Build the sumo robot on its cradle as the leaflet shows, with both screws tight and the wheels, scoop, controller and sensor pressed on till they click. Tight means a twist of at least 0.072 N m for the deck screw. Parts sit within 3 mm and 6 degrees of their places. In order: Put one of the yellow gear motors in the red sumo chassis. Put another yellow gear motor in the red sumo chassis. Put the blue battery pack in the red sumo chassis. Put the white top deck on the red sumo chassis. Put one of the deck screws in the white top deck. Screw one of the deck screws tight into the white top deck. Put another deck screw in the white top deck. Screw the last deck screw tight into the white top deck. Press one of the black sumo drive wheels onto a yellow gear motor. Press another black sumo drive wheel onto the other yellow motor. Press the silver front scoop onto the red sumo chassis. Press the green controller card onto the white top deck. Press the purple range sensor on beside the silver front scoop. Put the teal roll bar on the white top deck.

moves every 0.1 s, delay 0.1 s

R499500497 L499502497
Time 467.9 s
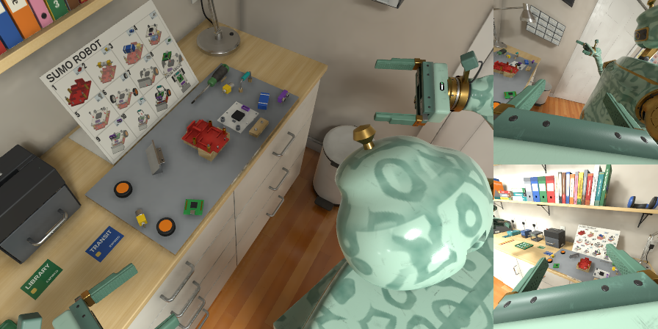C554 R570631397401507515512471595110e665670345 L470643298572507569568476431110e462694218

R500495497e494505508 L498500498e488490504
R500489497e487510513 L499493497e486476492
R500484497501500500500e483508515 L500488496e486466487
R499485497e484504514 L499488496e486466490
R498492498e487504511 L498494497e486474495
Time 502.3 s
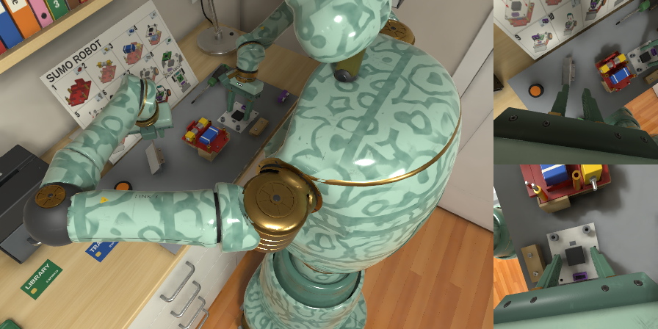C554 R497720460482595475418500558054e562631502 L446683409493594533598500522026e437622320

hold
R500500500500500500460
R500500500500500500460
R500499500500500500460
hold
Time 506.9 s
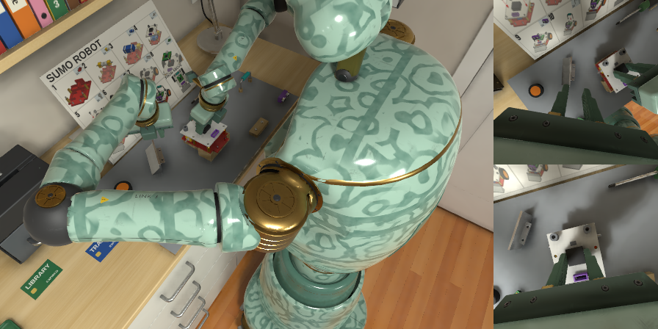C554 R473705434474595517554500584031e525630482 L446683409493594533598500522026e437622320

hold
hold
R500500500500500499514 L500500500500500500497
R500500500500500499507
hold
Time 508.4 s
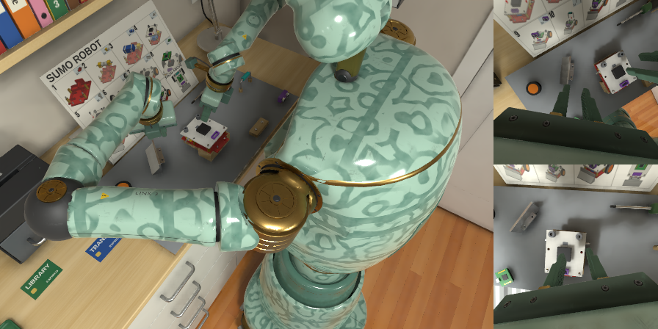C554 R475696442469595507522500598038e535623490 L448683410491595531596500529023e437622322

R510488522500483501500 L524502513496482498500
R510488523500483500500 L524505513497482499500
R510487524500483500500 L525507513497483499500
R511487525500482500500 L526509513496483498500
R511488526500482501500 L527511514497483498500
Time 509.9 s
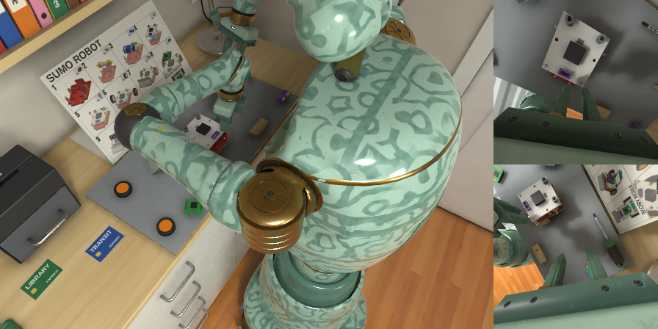C554 R491684479475594477432500574038e575619503 L491702433489599503527500596023e453636373

L526513512500483496500
L525512513500483496500
L524511513500483496500
L523510512501483497500
L521508511501483497500
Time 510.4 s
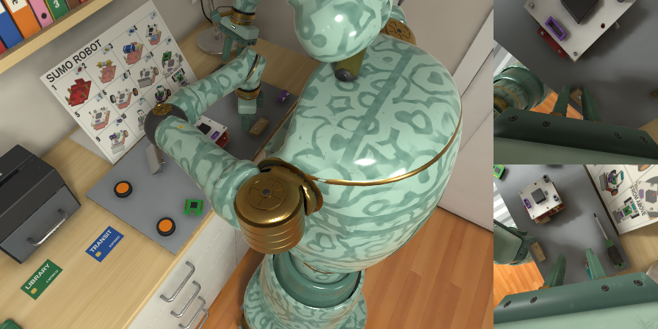C554 R492684479475594477432500573038e575618503 L504709441496600499494501600023e464645382

L519506510501484497500
L512503506501491498500
L504500502501497499500
hold
hold
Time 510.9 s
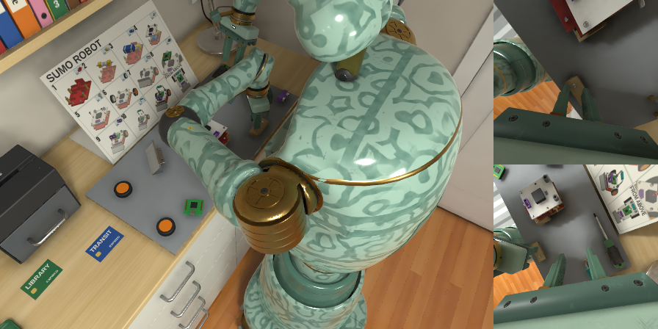C554 R492684479475594477432500573038e575618503 L511711444500600500476500597023e470650385

L501508499
L503516499
L502514499
L501508499
L500504500
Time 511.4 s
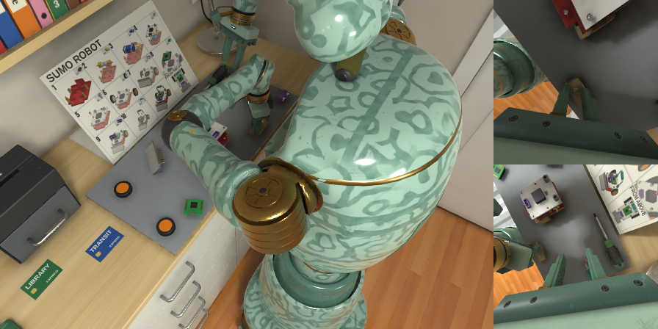C554 R492684479475594477432500573038e575619503 L511717444500600500476500597023e471653385

L500501500
hold
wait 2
L500500499500500500477
hold
hold
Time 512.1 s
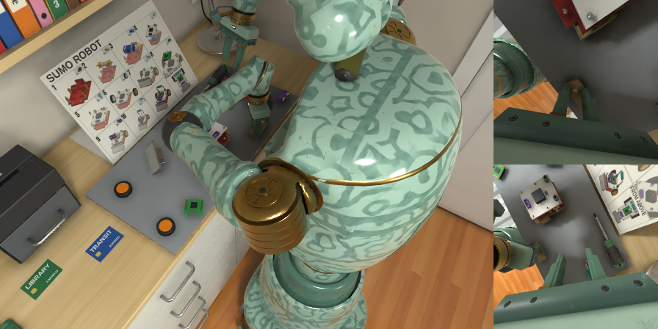C554 R492684479475594477432500573038e575618503 L511717444500600500476500597012e471654385

hold
L500500500
L500493500
L499484500500499500500
L494480497500493500500
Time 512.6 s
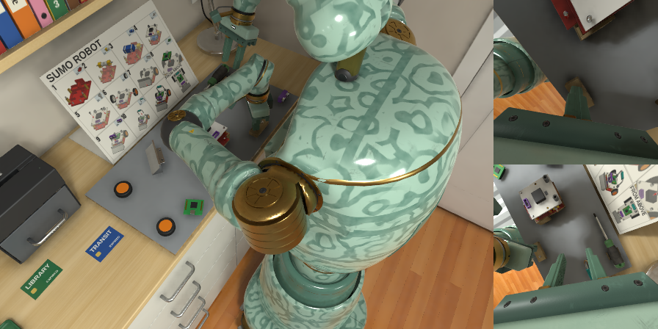C554 R492684479475594477432500573038e575619503 L511715444500600500476500597000e470653385

L487480494500485500500
L479480492500482500500
L474479490499481500500
L471480488499481500500
L468481487500482500500
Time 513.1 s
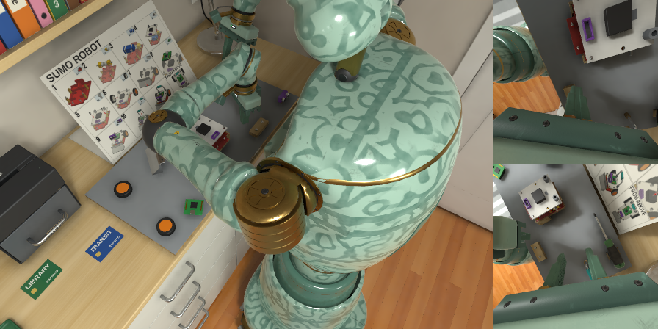C554 R492684479475594477432500573038e575619503 L501704440500600500449500586000e463648380

L466483486500482500500
L465486486499482501500
L464490486499482501500
L464494486499481500500
L466500486500481500500
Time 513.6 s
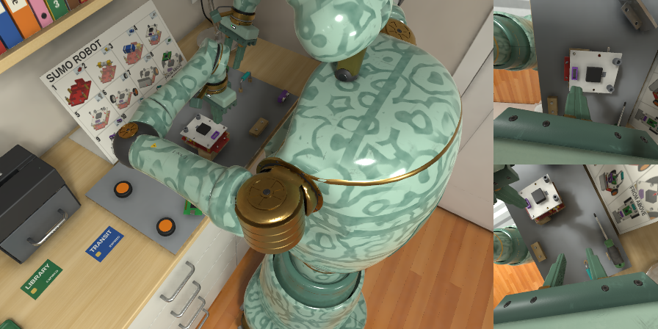C554 R492684479475594477432500573038e575619503 L482696433500600500423500563000e451644369

L468506487500482500500
L472512488499483500500
L477515490499485501500
L487511494500491501500
hold
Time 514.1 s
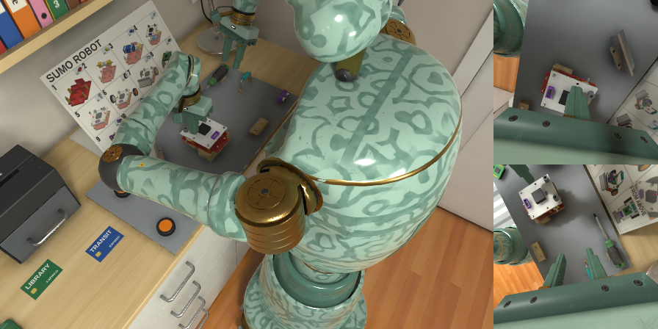C554 R492684479475594477432500573038e575619503 L466701426500600500407500536000e446648358

hold
hold
hold
hold
L512494505500507500524
L524490509500515500500
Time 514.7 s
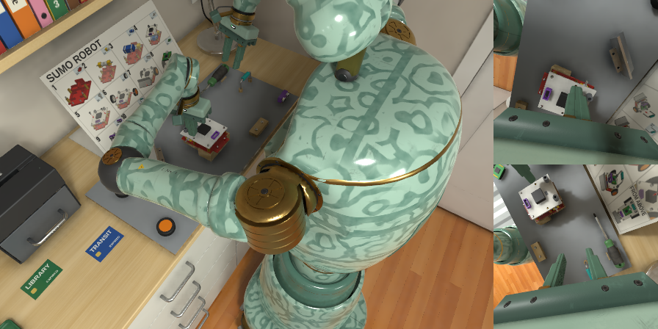C554 R492684479475594477432500573038e575618503 L466702426500600500406500535000e446648357

L530491511500518500500
L531495512500518500500
L532500512500519500500
L533503512500519499500
L533507512500518499500
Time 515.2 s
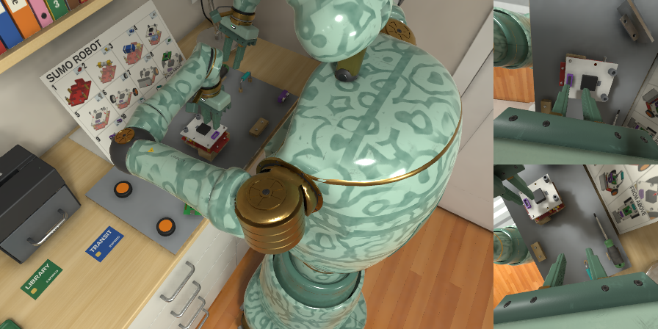C554 R492684479475594477432500573038e575618503 L481699432499600500423500563024e451645367

L532510512501518500500
L532512512501518500500
L532513512501518500500
L531514512500519499500
L529516511500519499500
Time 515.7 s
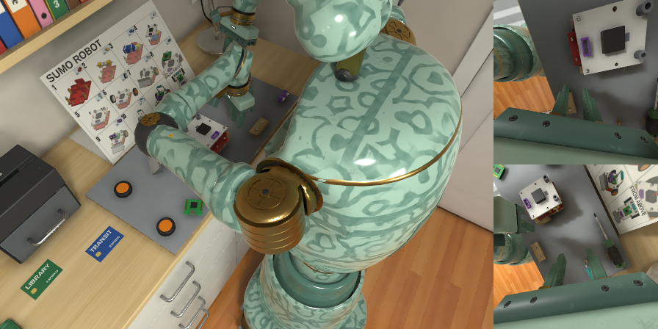C554 R492684479475594477432500573038e575618503 L499705439500600500449500586024e461647378

L526516510501518500500
L522514508501516500500
L514509504501509500500
hold
hold
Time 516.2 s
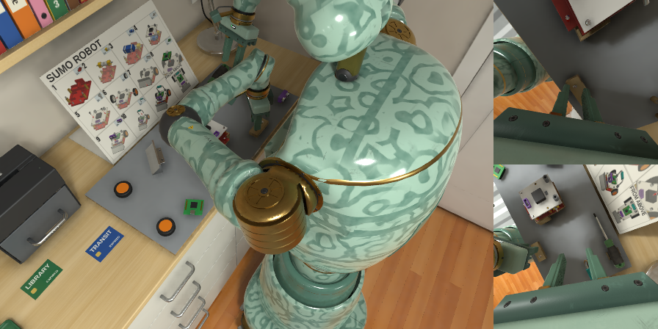C554 R492684479475594477432500573038e575618503 L512713444500600500476500597024e470650386

L499499500500500500500
hold
hold
L500508500
L500516500
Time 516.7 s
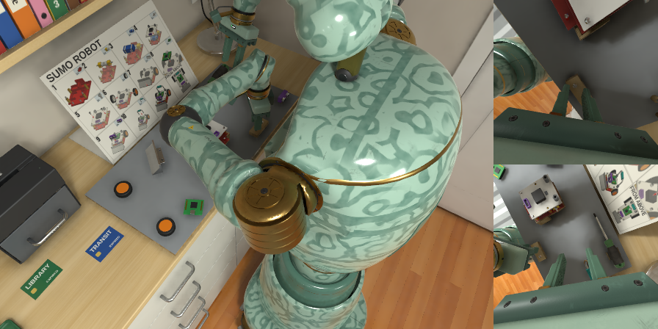C554 R492684479475594477432500573038e575618503 L512713444500600500476500597024e470650386

L501514499
L501508500
L500503500
hold
hold
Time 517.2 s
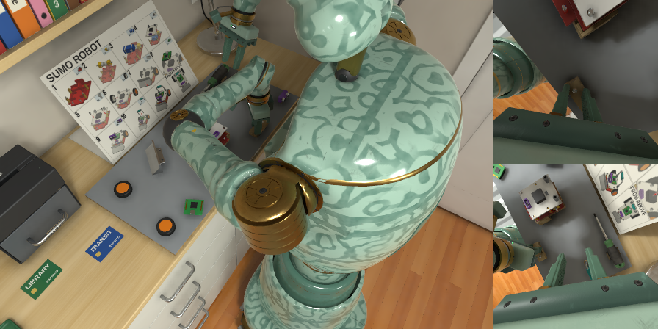C554 R492684479475594477432500573038e575618503 L512718444500600500476500597024e471653385

hold
L500500500
hold
hold
L500499500500500500476
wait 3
L500496499
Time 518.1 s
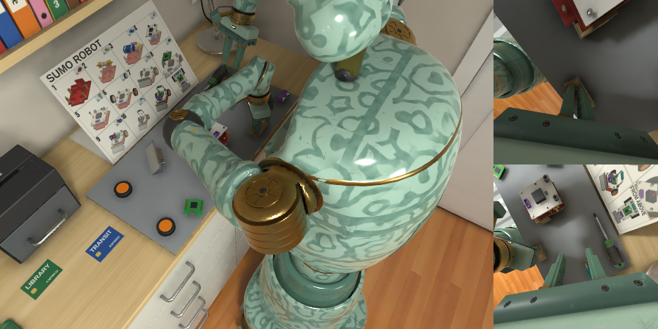C554 R492684479475594477432500573038e575618503 L512718445500600500476500597008e471653385

L500488499
L496482498500496500500
L489480496500489500500
L482480493499483500500e485496490
L477479491499481500500
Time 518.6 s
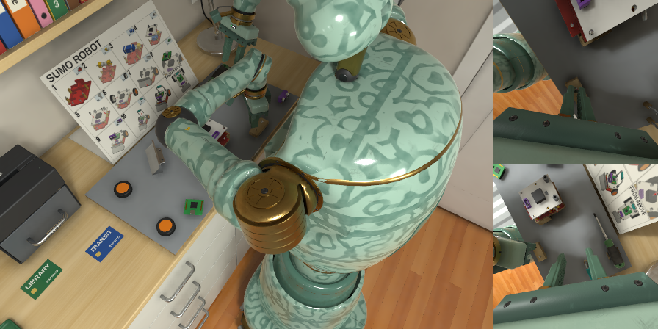C554 R492684479475594477432500573038e575618503 L508710443500600501466499594008e468650384

L473479489500482500500
L470480487500482500500
L467482486499482500500
L465484486499481500500
L464487486499481500500
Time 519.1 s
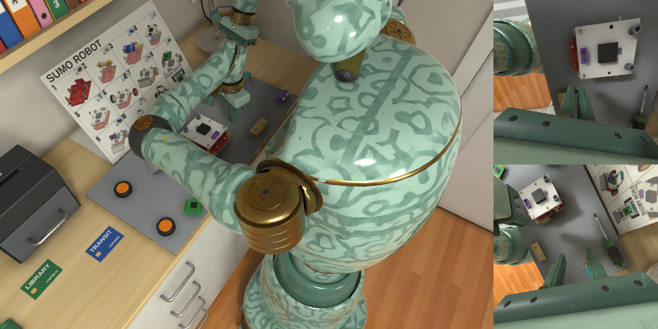C554 R492684479475594477432500573038e575619503 L492699437500600500435500576008e457646375

L464492485499482500500
L465497485500482501500
L467503486500482501500
L470509488499482500500
L474514490499483500500
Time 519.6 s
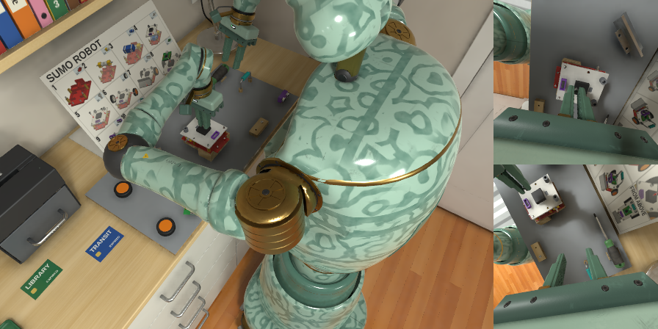C554 R492684479475594477432500573038e575619503 L473698429500600500413500549008e448645362

L482513493500487501500
L492507496
hold
hold
hold
hold
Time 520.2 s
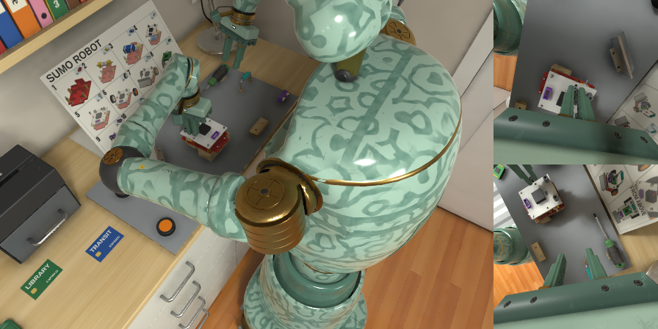C554 R492684479475594477432500573038e575619503 L466702427500600500406500535008e446649357

L500502499
L500504499
L500505500
L500506500
L501507499
L501506499
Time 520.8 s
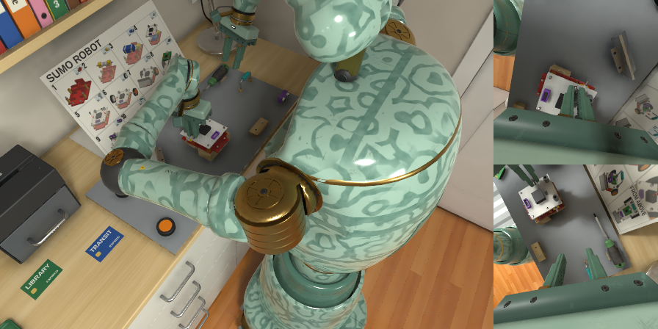C554 R492684479475594477432500573038e575619503 L466704427500600500407500536008e446650357

L500503500
hold
hold
hold
L500501500500504500500
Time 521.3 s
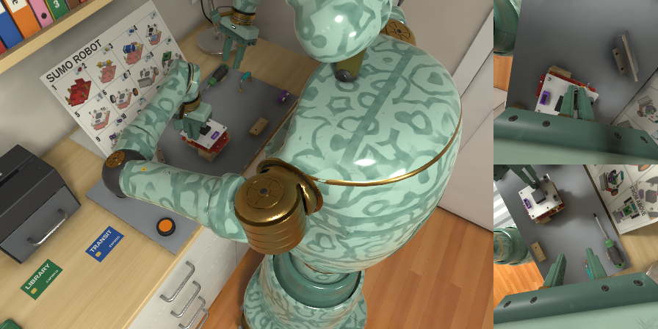C554 R492684479475594477432500573038e575619503 L466706426500600500407500536008e446651357

L500501500500523500500
L500501499501543499500
L500501499501553499500
L500501499500555500500
L500501499500555500500
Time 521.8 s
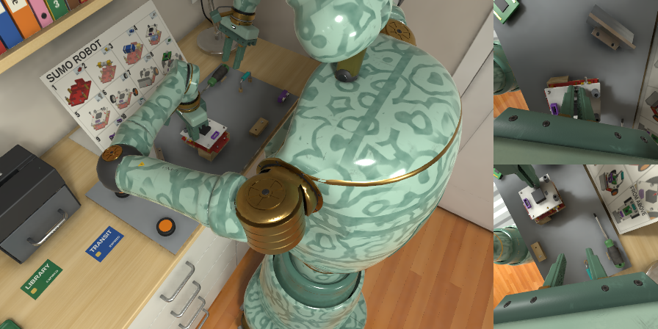C554 R492684479475594477432500573038e575619503 L467706426500600500447500585008e445647357

L500501499500555500500
L500501499501555500500
L500501498501555500500
L500501498500555500500
L499501498500555500500
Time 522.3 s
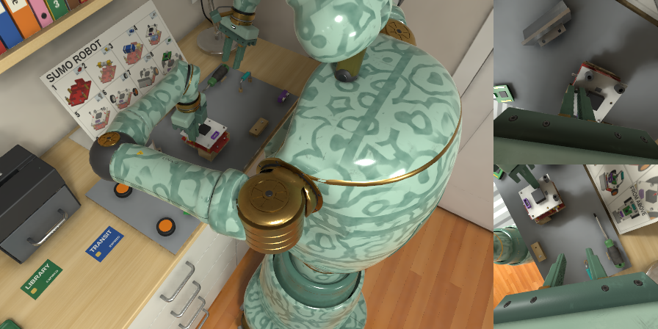C554 R492684479475594477432500573038e575619503 L467706426500600500546500589008e444639358

L499501499500555499500
L499501499500555499500
L499501499500555500500
L499501499500555500500
L498500499500555500500
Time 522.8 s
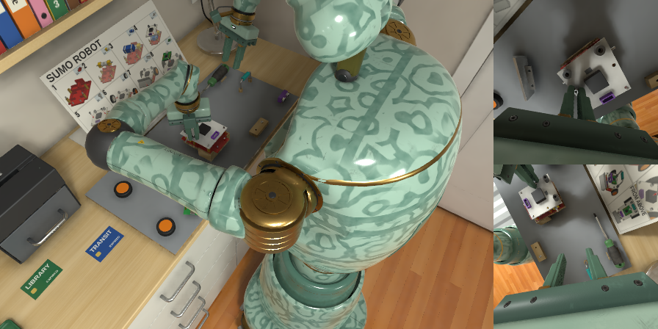C554 R492684479475594477432500573038e575619503 L466706426500600500600500505008e444632360

L498500499501554500500
L498500499501554500500
L498500500500555500500
L498500500500555500500
L499500500500554500500
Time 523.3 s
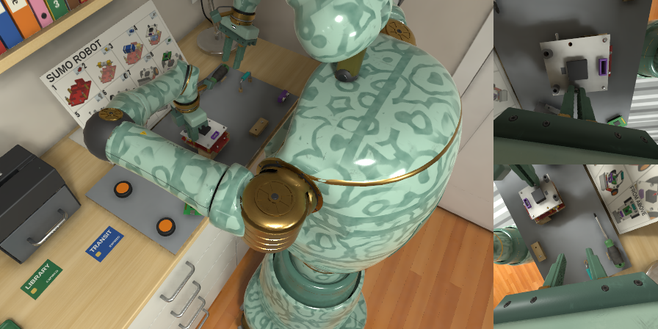C554 R492684479475594477432500573038e575619503 L466706426500600500555500416008e445627361

L499500500500554500500
L499500500500554500500
L499500500500555500500
L499500500500555500500
L499500500500555500500
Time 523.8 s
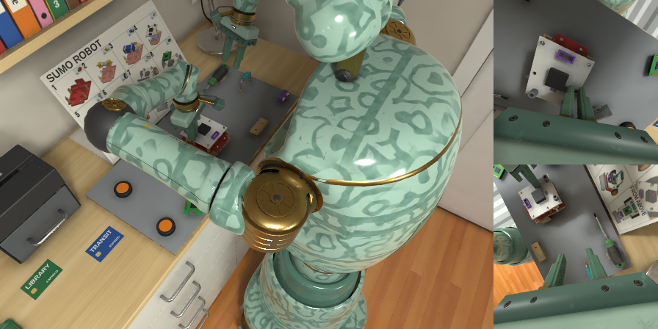C554 R492684479475594477432500573038e575619503 L466706426500600500456500410008e446623363

L499500500500551500500
L499500500500532500500
hold
hold
hold
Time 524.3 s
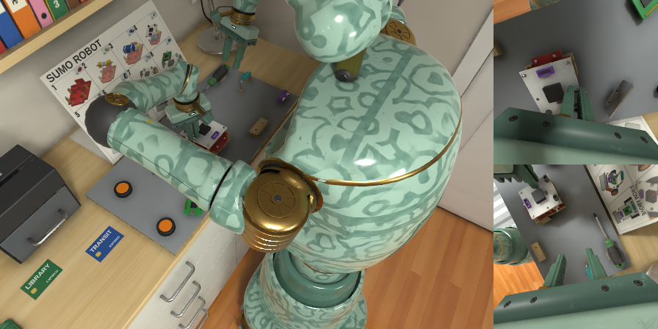C554 R492684479475594477432500573038e575619503 L466706426500600500413500451008e447621364

R500500500500500500486 L499500500500500500514
L499500500500500500508
hold
L501499500500499501500
R503500497501496499500 L501499500500488501500
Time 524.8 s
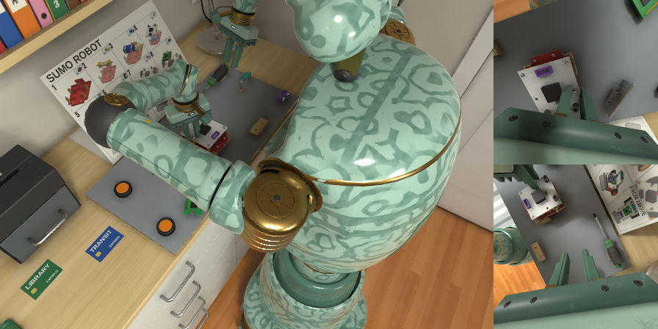C554 R491684479475594477432500573024e575619503 L466706427500600500413500451016e447621364

R508501492502489498500 L500500499500467501500e498506498
R511504488503485498500 L500500499500453500500
R512506487504483498500 L501500499500449500500
R512508487504482497500 L500499500500449501500
R513511487504483497500 L500499500500449501500
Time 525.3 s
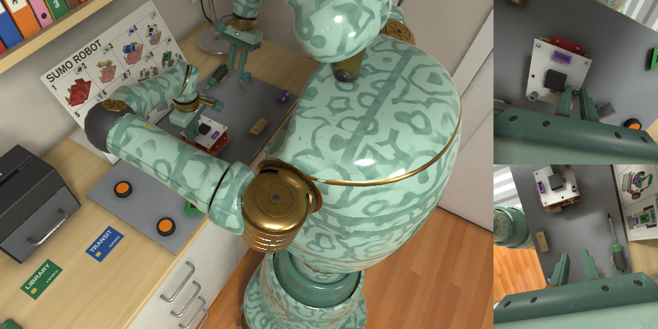C554 R496686474484596477416499555024e574618503 L466706426500600500467500406016e446623363

R513514486504483498500 L501500499500448500500
R513514486504482498500 L501500499500448500500
R513515486504482498500 L500499500500449501500
R513517487504483499500 L500500500500449501500
R513518487504483499500 L501500499500449501500
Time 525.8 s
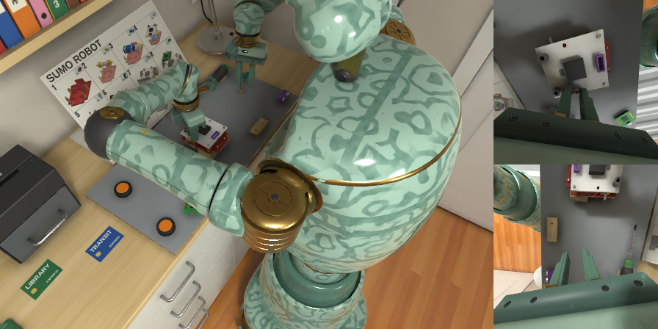C554 R503694467495598481403500524024e570618503 L466706426500600500559500420016e445627362

R513518487504483499500 L501499499500449501500
R512517487504483500500 L501500499500448500500
R512517487505483500500e488499498 L500500500500448500500e499513498
R512516488505482500500 L500500500499449501500
R511515488504482501500 L501500499499449501500
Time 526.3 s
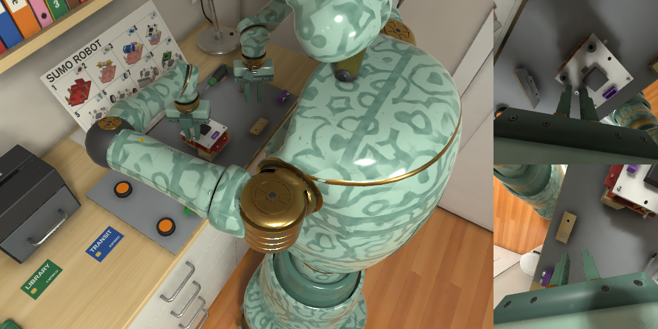C554 R510704460501599489400500491024e564620502 L466706426500600500600500505016e445632360

R511514488504483501500 L501499500500449501500
R510513489504483501500 L501499500500449501500
R509511490504483502500 L500500499500449500500
R509508491504484502500e494507499 L500500499500449500500
R507505493503488501500e497509500 L501500500500448501500
